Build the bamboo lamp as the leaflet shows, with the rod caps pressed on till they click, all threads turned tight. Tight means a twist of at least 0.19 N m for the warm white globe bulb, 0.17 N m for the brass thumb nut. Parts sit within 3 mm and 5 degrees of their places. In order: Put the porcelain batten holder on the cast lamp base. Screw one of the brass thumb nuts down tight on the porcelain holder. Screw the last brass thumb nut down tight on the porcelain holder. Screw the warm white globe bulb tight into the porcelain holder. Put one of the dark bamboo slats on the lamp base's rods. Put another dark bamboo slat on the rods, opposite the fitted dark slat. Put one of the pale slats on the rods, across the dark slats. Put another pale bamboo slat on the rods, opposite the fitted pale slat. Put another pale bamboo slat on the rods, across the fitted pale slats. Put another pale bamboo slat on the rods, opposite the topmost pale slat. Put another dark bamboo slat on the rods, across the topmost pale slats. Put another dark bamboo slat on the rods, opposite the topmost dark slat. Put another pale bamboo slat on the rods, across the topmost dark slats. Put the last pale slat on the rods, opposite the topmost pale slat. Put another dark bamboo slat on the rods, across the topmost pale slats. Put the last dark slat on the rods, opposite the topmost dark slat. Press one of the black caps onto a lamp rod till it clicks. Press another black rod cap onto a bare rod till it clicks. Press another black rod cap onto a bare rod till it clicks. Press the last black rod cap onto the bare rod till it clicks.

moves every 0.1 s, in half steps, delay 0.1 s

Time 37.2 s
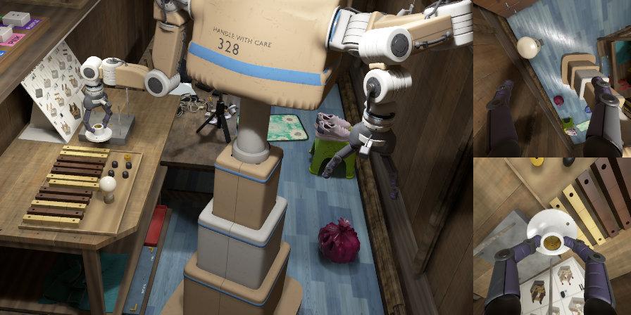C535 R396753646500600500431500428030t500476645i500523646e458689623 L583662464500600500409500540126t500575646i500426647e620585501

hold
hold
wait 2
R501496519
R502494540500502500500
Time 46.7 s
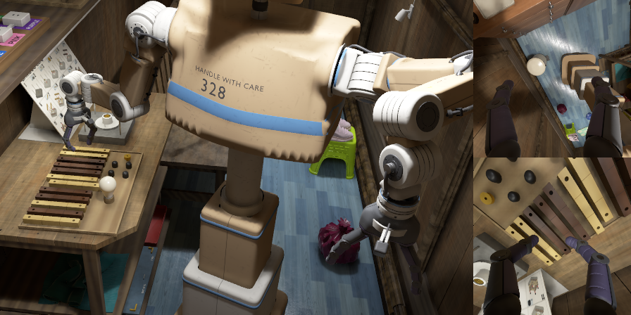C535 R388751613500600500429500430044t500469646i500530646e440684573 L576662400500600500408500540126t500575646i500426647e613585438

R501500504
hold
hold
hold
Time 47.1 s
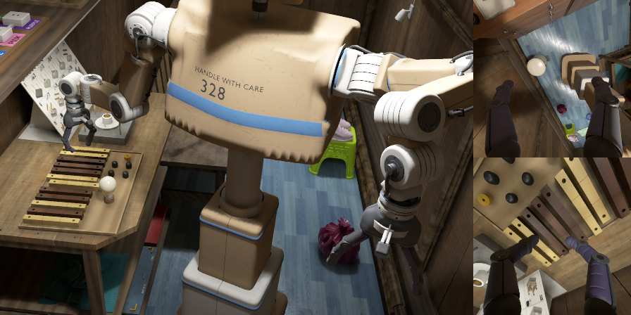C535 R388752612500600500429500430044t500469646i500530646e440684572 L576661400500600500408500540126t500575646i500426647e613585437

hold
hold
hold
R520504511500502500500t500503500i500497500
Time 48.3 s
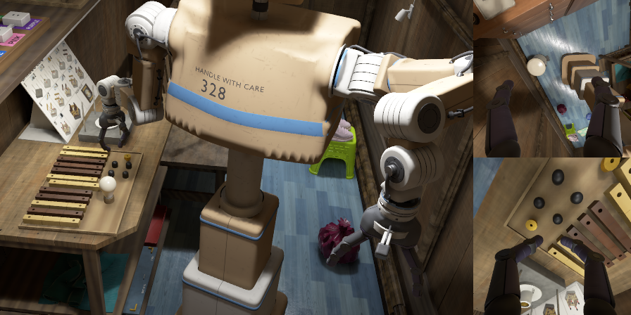C535 R418759626499600499418499442024t500478645i500519645e454686573 L576662399500600500408500540126t500575646i500426647e613585437

R529506516
R520504511499502498500t500499500
R512502506
R505500504500502500500
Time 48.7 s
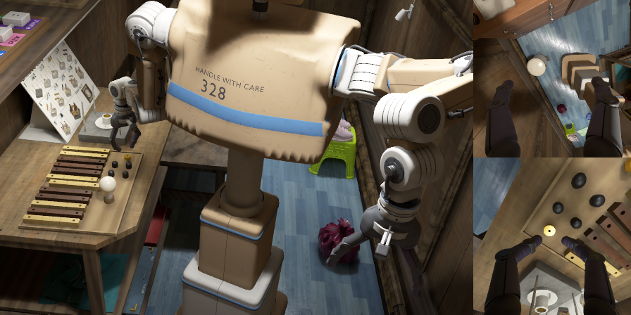C535 R423761629500600500417500445032t500475646i500524647e455686574 L576662399500600500408500540126t500575646i500426647e613585436

hold
hold
hold
hold
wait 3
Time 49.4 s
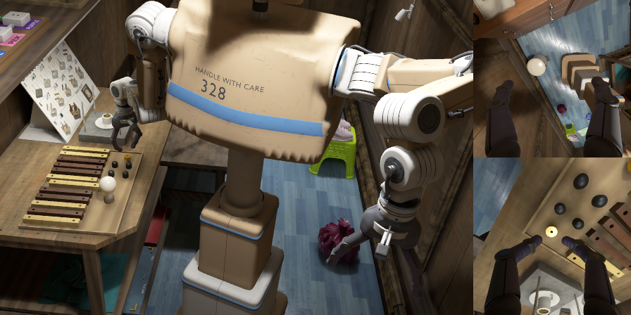C535 R424761629500600500416500445032t500475646i500524647e455686574 L576662399500600500408500540126t500575646i500426647e613585436

hold
R500500503
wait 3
R501518502
R501538502
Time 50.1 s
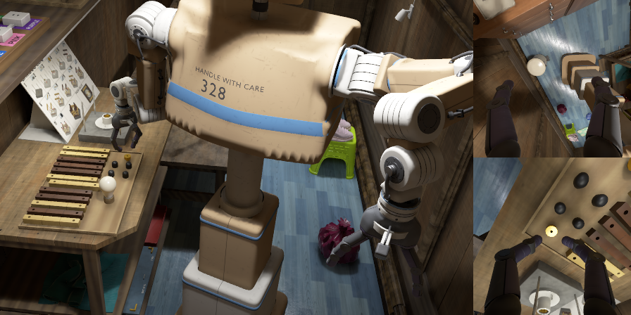C535 R424762630500600500416500445032t500475646i500524647e455686574 L576662399500600500408500540126t500575646i500426647e613585436

R504546502
R501540502
R501524502
hold
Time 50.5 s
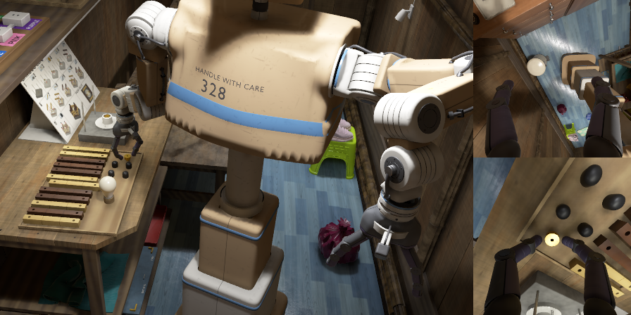C535 R424771629500600499416500445032t500475646i500524647e456685578 L576662399500600500408500540126t500575646i500426647e613585437

hold
Rt500505500i500495500
R501500502
Rt500505500i500495500
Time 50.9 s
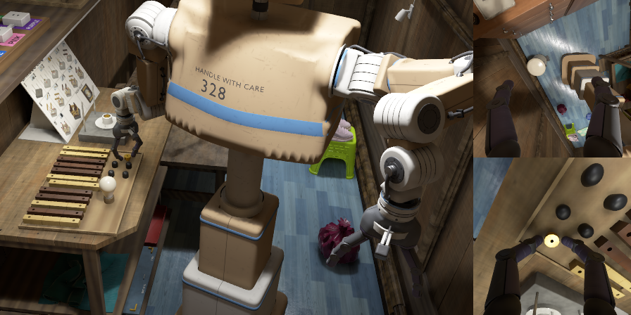C535 R424771629500600500416500445027t500478646i500522647e456685578 L576662399500600500408500540126t500575646i500426647e613585436

Rt500505500i500495500
Rt500501500i500495500
Rt500504498i500493497
Rt500509496i500486494
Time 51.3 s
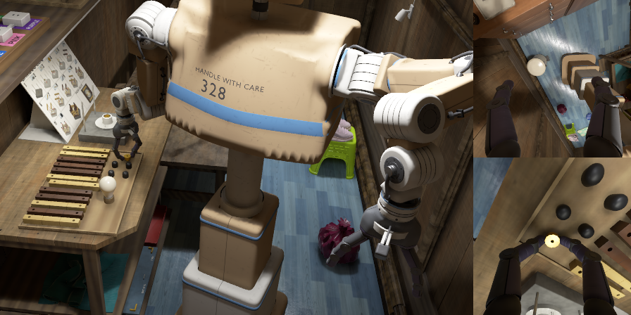C535 R424771629500600500416500445022t500480646i500519647e456685578 L576662399500600500408500540126t500575646i500426647e613585436

Rt500514495i500481492
Rt500513495i500483493
Rt500513495i500482493
hold
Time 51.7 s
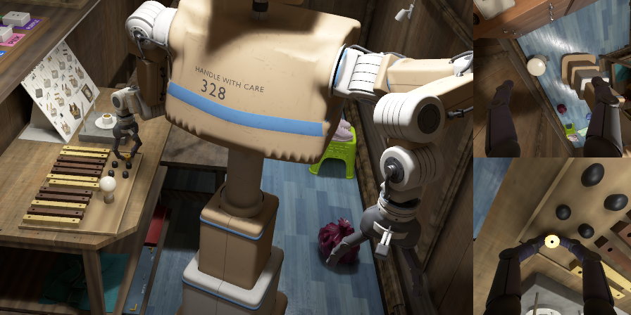C535 R424771629500600500416500445018t500482646i500517646e456685578 L576662399500600500408500540126t500575646i500426647e613585436

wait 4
R501492502
R501482502
R501468502
R498458501
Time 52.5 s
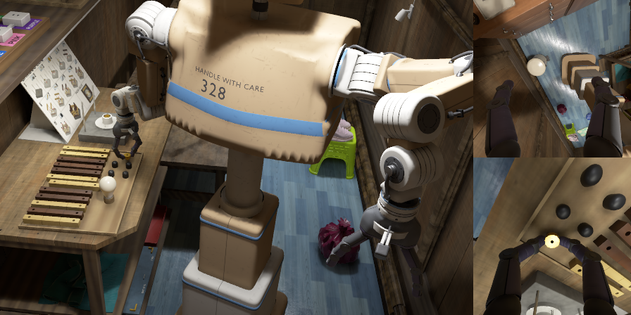C535 R424770630500600500416500445018t500482646i500517646e456685577 L576662399500600500408500540126t500575646i500426647e613585436

R501458502
R501466502
R501480502
hold
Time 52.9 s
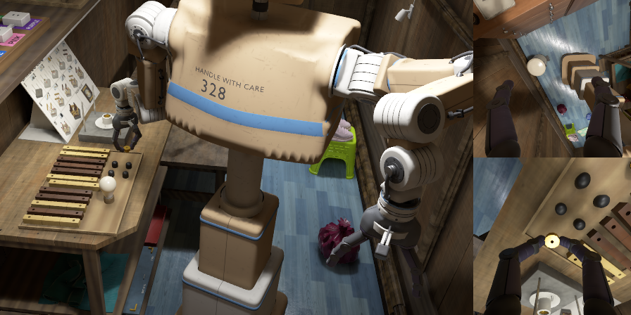C535 R424762629500600500416500445018t500482646i500517646e456686574 L576662399500600500408500540126t500575646i500426647e613585436

hold
hold
R485494493
R470488485
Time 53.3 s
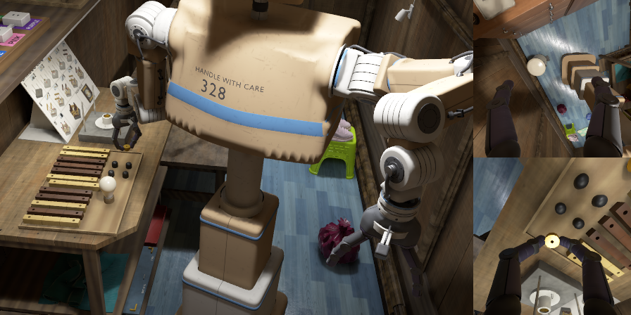C535 R424761630500600500416500445018t500482646i500517646e456686574 L576662399500600500408500540126t500575646i500426647e613585437

R449482473
R430478464
R418474457500502500500
R416472457
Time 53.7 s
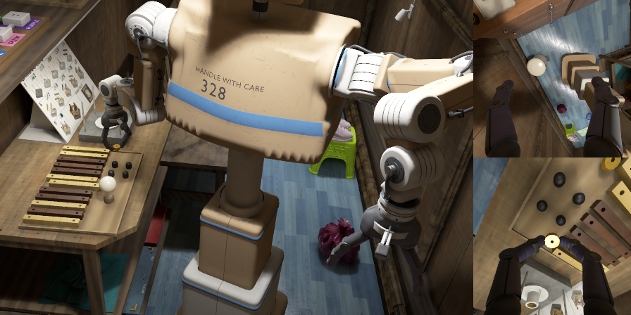C535 R412757623500600500416500445018t500482646i500517646e450687571 L576662399500600500408500540126t500575646i500426647e613585436

R418472457
R427476463
R446482472
R463486482
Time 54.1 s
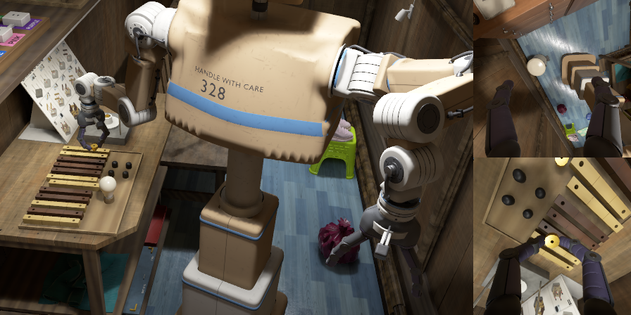C535 R397752615500600500416500446018t500482646i500517646e445686570 L576662399500600500408500540126t500575646i500426647e613585437

R484492492
hold
R501498502
hold
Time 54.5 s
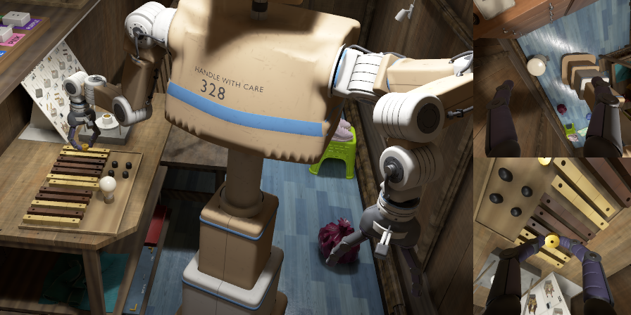C535 R392751612500600500416500446018t500482645i500517646e443686569 L576662399500600500408500540126t500575646i500426647e613585437

R501498502500502500500
B495498500
B485494500
B473490500
B462487500
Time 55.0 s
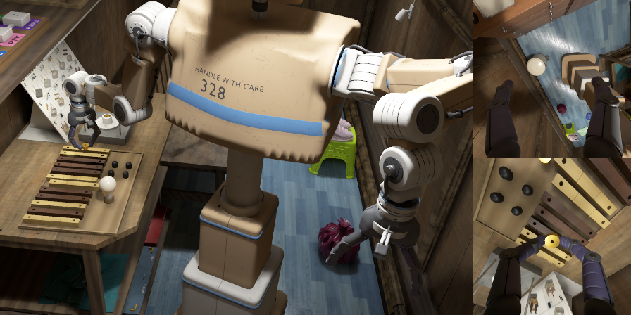C535 R392751614500600501415500447018t500482645i500517646e443686572 L576662401500600501408500540126t500575646i500426647e613585440

B453483499
B447481499
B440478500
B438477500
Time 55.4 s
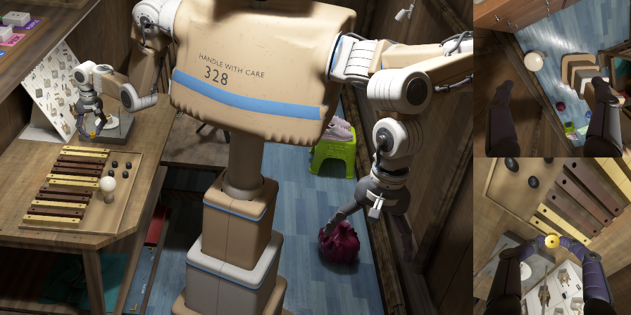C535 R394751635500600500415500447018t500482645i500517646e444686593 L578662422500600500408500540126t500575646i500426647e615585460

B436477499
B438478499
B441478500
B448481500
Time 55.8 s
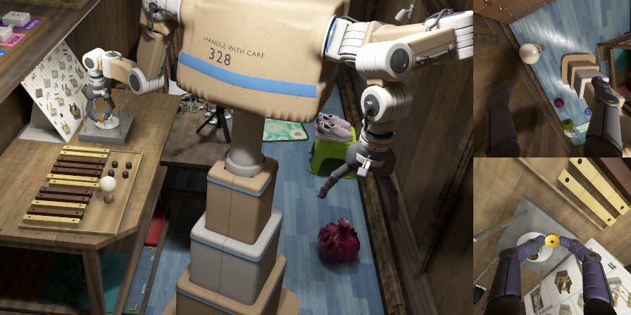C535 R395751663500600500415500447018t500482645i500517646e446686620 L579662450500600500408500540126t500575646i500426647e616585487

B455484499
B463487499
B475491500
B486495500
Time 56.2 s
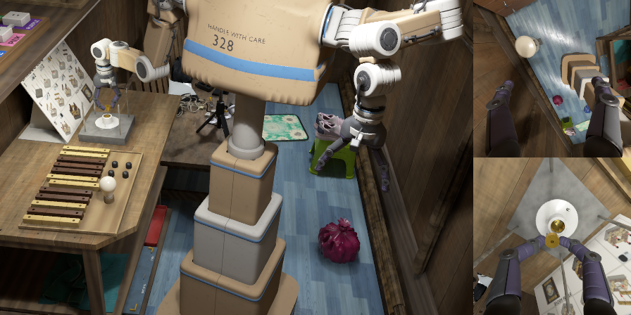C535 R397751684500600500415500447018t500482645i500517646e447686641 L580661471500600500408500540126t500575646i500426647e617585507

hold
hold
hold
hold
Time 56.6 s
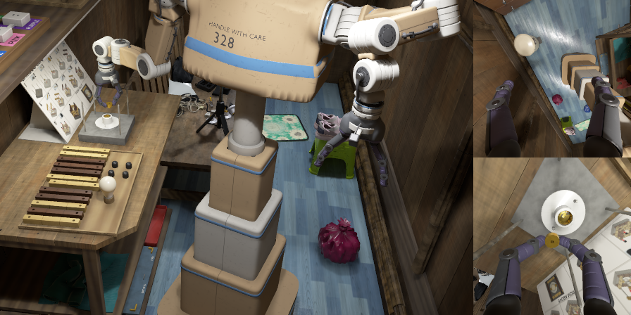C535 R397751687500600500415500447018t500482645i500517646e448686645 L580662474500600500408500540126t500575646i500426647e617585511

hold
hold
hold
hold
